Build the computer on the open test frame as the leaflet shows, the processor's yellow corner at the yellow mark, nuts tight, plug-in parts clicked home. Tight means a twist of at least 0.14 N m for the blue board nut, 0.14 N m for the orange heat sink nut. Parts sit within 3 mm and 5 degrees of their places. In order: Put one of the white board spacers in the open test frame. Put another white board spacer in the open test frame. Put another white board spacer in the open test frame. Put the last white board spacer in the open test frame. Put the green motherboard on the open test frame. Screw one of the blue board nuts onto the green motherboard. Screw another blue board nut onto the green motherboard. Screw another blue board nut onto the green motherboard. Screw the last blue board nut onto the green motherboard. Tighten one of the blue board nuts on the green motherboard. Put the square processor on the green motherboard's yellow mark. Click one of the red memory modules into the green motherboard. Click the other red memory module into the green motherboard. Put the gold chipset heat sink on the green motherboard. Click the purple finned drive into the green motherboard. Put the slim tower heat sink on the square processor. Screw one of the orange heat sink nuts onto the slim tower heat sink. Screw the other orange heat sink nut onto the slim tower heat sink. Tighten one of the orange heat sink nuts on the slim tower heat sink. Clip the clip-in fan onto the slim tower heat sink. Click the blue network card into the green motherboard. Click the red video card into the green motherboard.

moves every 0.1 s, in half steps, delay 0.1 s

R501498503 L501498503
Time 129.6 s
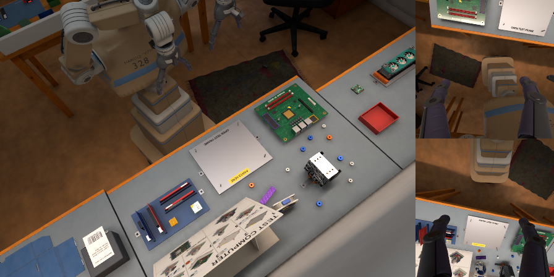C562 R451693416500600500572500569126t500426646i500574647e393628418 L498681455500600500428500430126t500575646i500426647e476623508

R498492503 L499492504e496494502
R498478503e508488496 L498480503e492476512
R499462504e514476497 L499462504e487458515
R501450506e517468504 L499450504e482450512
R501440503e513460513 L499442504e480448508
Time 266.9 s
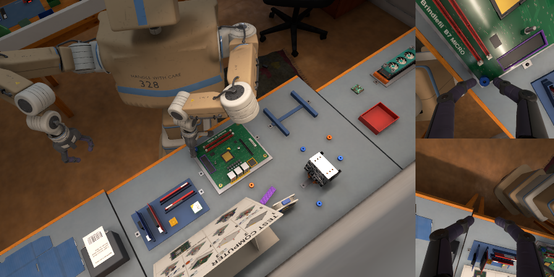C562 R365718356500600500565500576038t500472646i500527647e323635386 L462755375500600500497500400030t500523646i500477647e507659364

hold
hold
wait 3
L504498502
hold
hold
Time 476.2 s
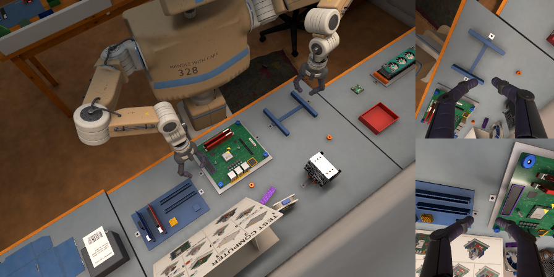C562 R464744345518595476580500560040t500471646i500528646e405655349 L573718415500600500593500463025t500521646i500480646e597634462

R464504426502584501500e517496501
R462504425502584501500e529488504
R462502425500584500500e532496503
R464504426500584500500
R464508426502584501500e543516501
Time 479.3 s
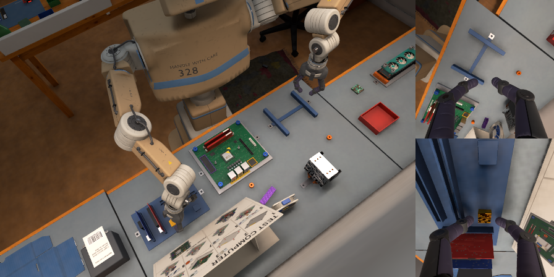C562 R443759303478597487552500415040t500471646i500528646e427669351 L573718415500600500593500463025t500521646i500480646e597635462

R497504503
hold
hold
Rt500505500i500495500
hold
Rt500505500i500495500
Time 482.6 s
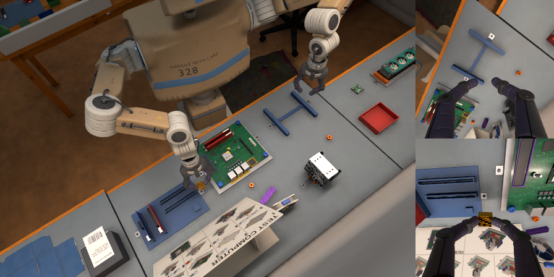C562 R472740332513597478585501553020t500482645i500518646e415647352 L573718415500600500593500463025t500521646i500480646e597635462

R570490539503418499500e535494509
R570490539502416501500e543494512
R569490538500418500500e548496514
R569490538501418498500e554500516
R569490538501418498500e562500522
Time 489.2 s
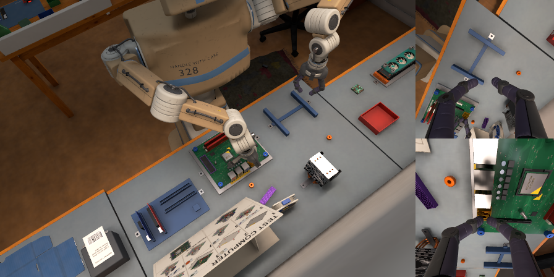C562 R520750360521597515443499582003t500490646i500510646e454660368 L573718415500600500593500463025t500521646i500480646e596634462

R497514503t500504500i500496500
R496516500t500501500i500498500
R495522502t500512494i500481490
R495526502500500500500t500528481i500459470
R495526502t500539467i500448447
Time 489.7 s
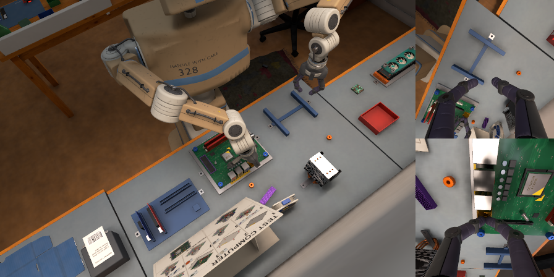C562 R520751360521597514443500582000t500494645i500507646e455661367 L573718415500600500593500463025t500521646i500480646e596634462

R493518506i500449447
R491506505
R493496506i500449448e503508499
R493488506t500498503i500499502
R494486504
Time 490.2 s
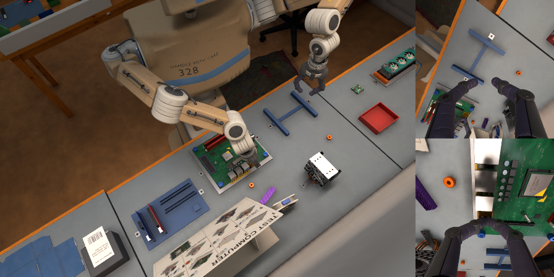C562 R520752359521597515443500582000t500497643i500506644e455662367 L573718415499600500593500463025t500521646i500480646e596634462

Rt500499501i500497499
Rt500520488i500469481
Rt500535473i500452457
Rt500540465i500448443
Lt500502500i500497501
R497492503t500537467i500449445 Lt500505500i500495501
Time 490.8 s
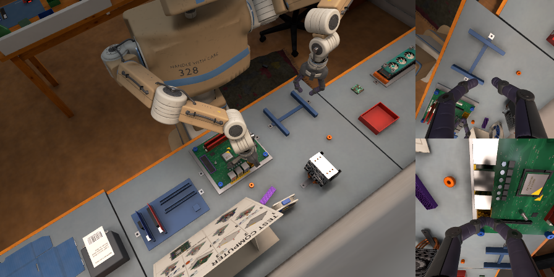C562 R520751360521597515443500582000t500497644i500505645e454661367 L573718415500600500593500463025t500521646i500480646e596634462

R497486503t500532474i500453455
R487476501500502500500t500527479i500458463 Li500497500
R474466500499506502500t500522484i500464472
R448460495497514503500t500516489i500471480
R422460495498522506500t500511493i500480488
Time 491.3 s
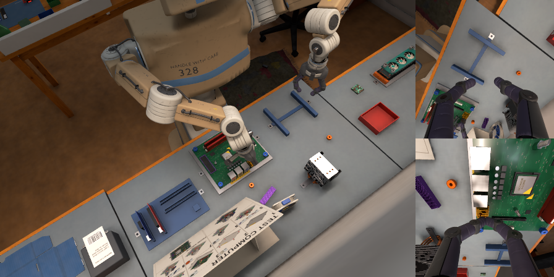C562 R517745360521597513446500584000t500496644i500505645e451657365 L573718415499600500593500463034t500526646i500475647e596634462

R401460493498528506500t500505496i500489494
R390462492497530507500t500498499i500500499
R384462492498532510500t500497500i500502501
R384462492498532510500i500502501e412464482
R384460492499532508500t500501499i500498499e411464490
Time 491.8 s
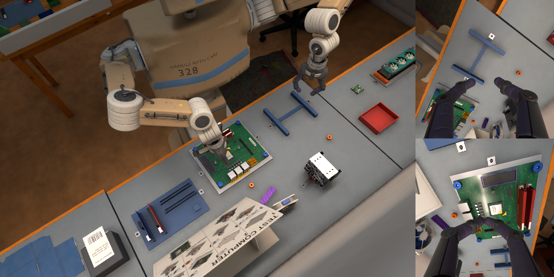C562 R490735357518598505470501595000t500491644i500506645e429647355 L573718415499600500593500463034t500526646i500475647e597634462

R382460491500532511500t500520489i500472481e408466496
R387462491502532512500t500534475i500456458e417474501
R388464491502532512500t500533474i500456456e414476507
R385462490501532509500t500527480i500462466e409478514
R387462491501532509500t500520485i500468474
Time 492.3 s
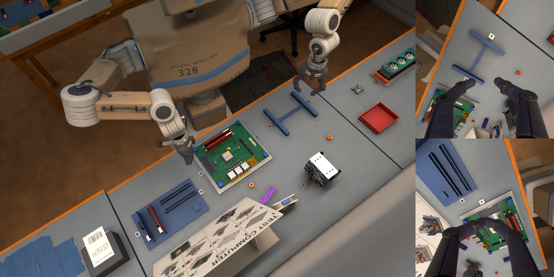C562 R461726354511599500498500600000t500496641i500505644e403639354 L573718415499600500593500463035t500526646i500475647e597635462

R382462491502534512500t500514490i500474482
R385466490503532512500t500508494i500482489e420478535
R391474490504530510500t500502498i500491495e425480538
R398482494502530510500t500497501i500501501e433492534
R419492496503524508500t500496502i500505503e453496528
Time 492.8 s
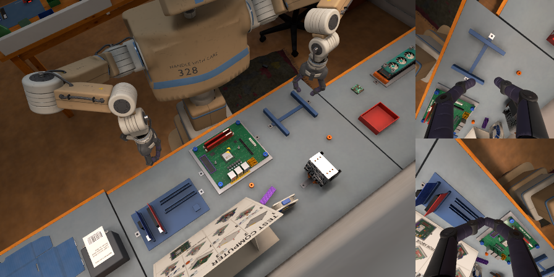C562 R431718351504600499527500596000t500493641i500505643e379634362 L573718415499600500593500463035t500526646i500475647e597635462

R447502497502516505500e476498516
R473504497500510504500t500500501i500499500
Rt500519489i500473481
R497498503t500534475i500455457
Rt500536470i500455450
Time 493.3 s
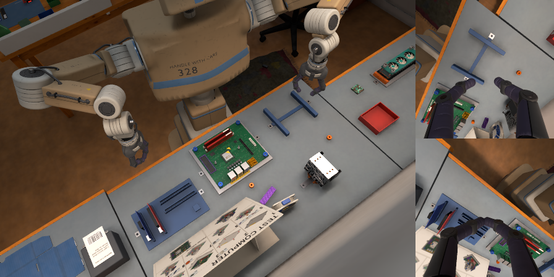C562 R421718350500600500537500593000t500494641i500504643e371634366 L573718415500600500593500463035t500526646i500475647e597634462

Rt500529477i500460461
Rt500523483i500465469
R501498503t500517488i500471477
R503498503t500512493i500478485 L501498503
Rt500506496i500485491
Rt500501500i500493498
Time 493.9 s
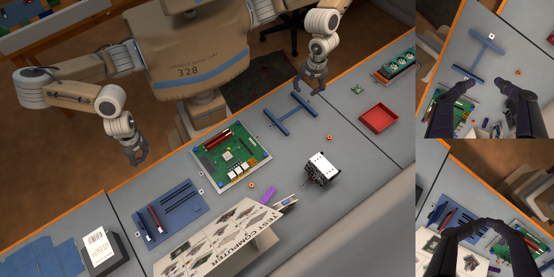C562 R421718350500600499537500593000t500495640i500505643e372634366 L573718415500600500593500463035t500526646i500475647e597634462

R499498502t500496502i500502502
Rt500495503i500504503
B500499499
Rt500507498i500490496 B497493491
Rt500525485i500466475 B492482476
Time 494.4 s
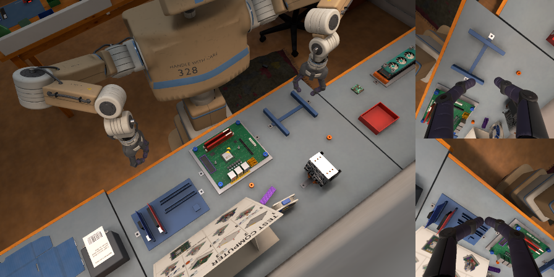C562 R421718350500600500537500593002t500490643i500508645e371634366 L573718415500600500593500462035t500526646i500475647e597635462

Rt500537471i500453451 B487470459
R487500501501500498500t500531477i500458460 B482461446
Rt500524483i500464469 B479455438
Rt500518488i500470477 B477452434
Rt500512492i500477485 B479454437
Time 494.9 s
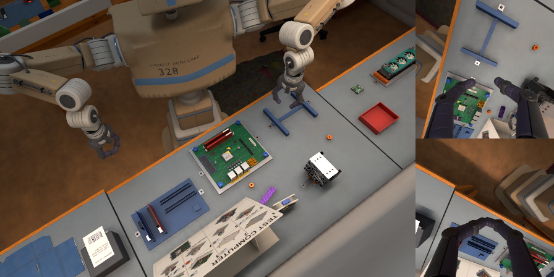C562 R388718360500600500551500586000t500496640i500505643e341634384 L548718400500600500586500448035t500526646i500475647e578634443

Rt500506496i500485491 B481459444
Rt500500499i500494497 B486469458
Rt500495502i500503502 B491480472
Ri500504502
Rt500497502i500504502
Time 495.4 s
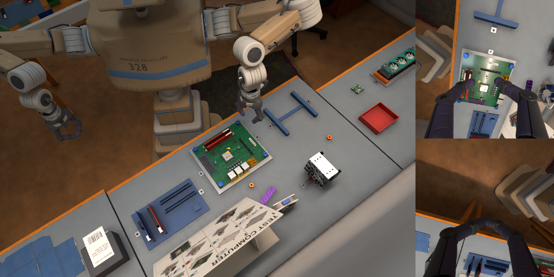C562 R351718377501600500566500576000t500492641i500506644e310634408 L515718388500600500575500434035t500526646i500475647e554635424

Rt500511496i500485492
Rt500528483i500462470
Rt500536471i500454451
Rt500529478i500460462
Rt500522484i500465471
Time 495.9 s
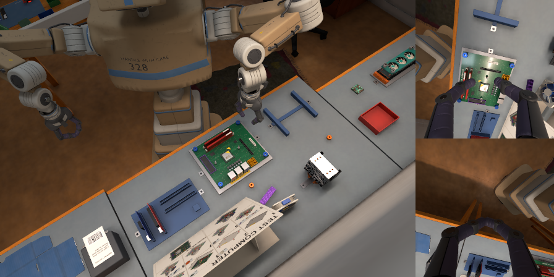C562 R351718377500600500566500575000t500496641i500505643e310634409 L516718388500600500575500434035t500526646i500475647e554634424

R502498502t500516489i500472479 L502498502
Rt500510493i500479486
Rt500504497i500487493
Rt500499500i500496499
Rt500495502i500504503
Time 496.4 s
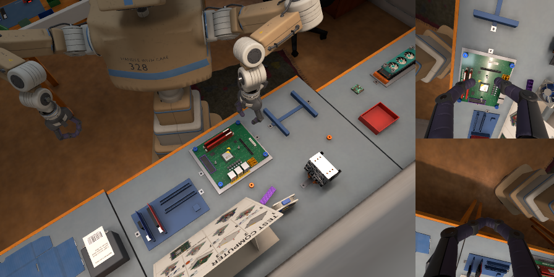C562 R352718377500600500566500575000t500494640i500505643e310634409 L516718388500600500575500434035t500526646i500475647e554635424

Rt500496502
hold
Rt500517491i500475484 L500500498
Rt500533478i500456460 L505508486496500502500
Rt500536470i500454448 L512518469494500506500
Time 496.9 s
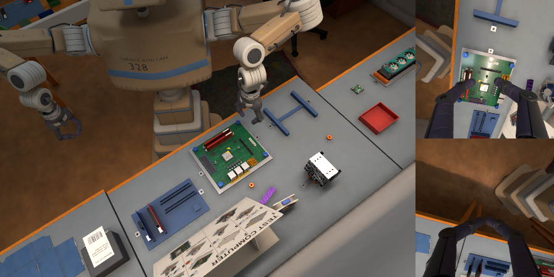C562 R352718377500600500566500575000t500492641i500505644e310634409 L516718387500600500575500434035t500526646i500475647e554635424

Rt500529477i500459459 L522534445489500511500
Rt500523482i500463467 L529548424483500515500
Rt500516488i500469475 L534556410481498515500
Rt500511493i500476483 L536558404479498515500e519570483
Rt500506496i500483490 L534560404477498517500e515572483
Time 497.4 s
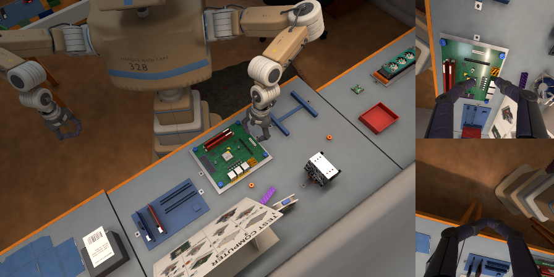C562 R352718377500600500566500575000t500497639i500505643e310634409 L522728371489599490575501434035t500526646i500475647e557644422

Rt500501500i500492497 L534560406477498517500
Rt500496503i500501502 L534558404477500517500
Rt500495503i500504503 L535560402477500517500
L534558406477498517500
Rt500508497i500487493 L530550416479498515500
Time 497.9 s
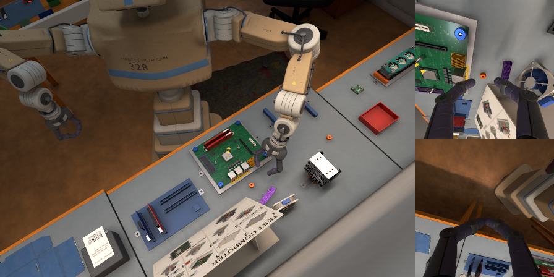C562 R352718377500600500566500575000t500492642i500507645e310634409 L530745344475593473575501434035t500526646i500475647e558660415

Rt500526485i500464472 L522538435483498511500
Rt500536471i500453449 L513522461490500505500
Rt500529477i500459461 L505508482
Rt500523483i500465470 L500500496496498500500
Rt500516489i500471478
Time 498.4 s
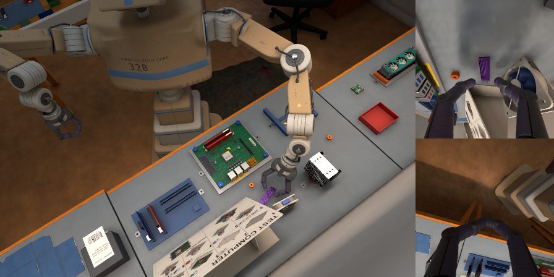C562 R352718377500600500566500575000t500497640i500505643e310634409 L536754329467587463575501434035t500526646i500475647e553669408

Rt500510493i500478485
Rt500504497i500486492
Rt500499500i500495498
Rt500494503i500504503
L500496502
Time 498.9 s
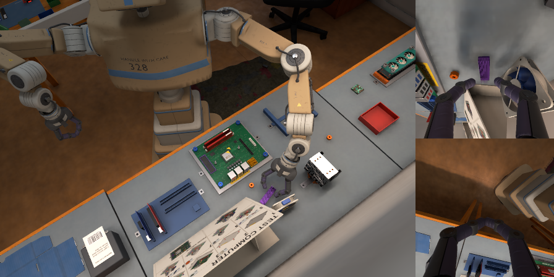C562 R352718377500600500566500575000t500494640i500505643e310634409 L536754329468587462576500435035t500526646i500475647e554669409

Rt500497502
Rt500511495i500484491 L500502504
Rt500529483i500462470 L502510506500502502500
Rt500536472i500454451 L503520508
Rt500529478i500460462 L502528506
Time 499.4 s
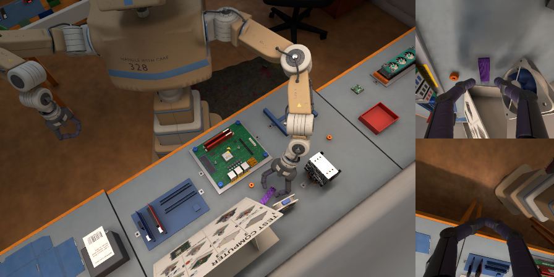C562 R352718377500600500566500575000t500494641i500504643e310634409 L536755330467587462576500435035t500526646i500475647e554670409

Rt500522484i500465471 L500526506
Rt500516489i500472479 L500516504
Rt500510493i500479486 L500506504
Rt500504497i500487493 L498500502
Rt500499501i500495499
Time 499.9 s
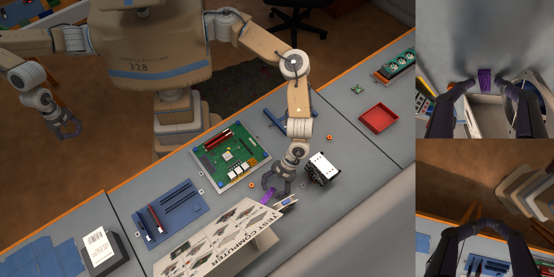C562 R352718377500600500566500575000t500496640i500505643e310634409 L536761330467586462576501435035t500526646i500475647e553674408

Rt500494503i500504503
hold
Rt500497501 Lt500494500i500505500
Rt500511495i500484491
Rt500528483i500462470 Lt500494500i500505500
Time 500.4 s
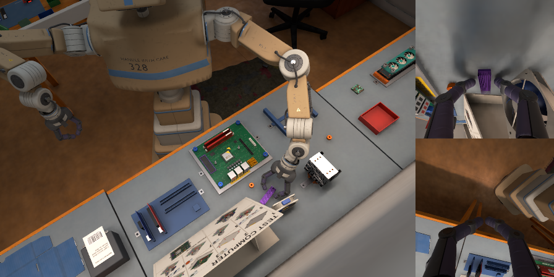C562 R352718377500600500566500575002t500489643i500508646e310634409 L536761330467586462576500435033t500525646i500476647e553674408

Rt500536471i500454450 Lt500494500i500506500
Rt500529479i500460462 Lt500494500i500505500
Rt500522485i500465471 Lt500494500i500505500
Rt500515490i500471479 Lt500494497i500510496
Rt500510494i500479486 Lt500485493i500523490
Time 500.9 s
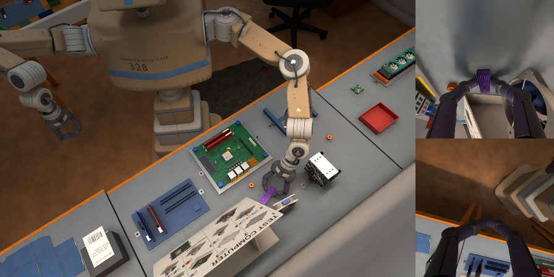C562 R352718377500600500566500575000t500497640i500505644e310634409 L536761330467586462576500435019t500517647i500481647e553674408

Rt500504497i500487493 Lt500478488i500534482
Rt500499500i500495498 Lt500477488i500534482
Rt500494503i500504503 Lt500477488
hold
Ri500503502 Lt500478489i500534481
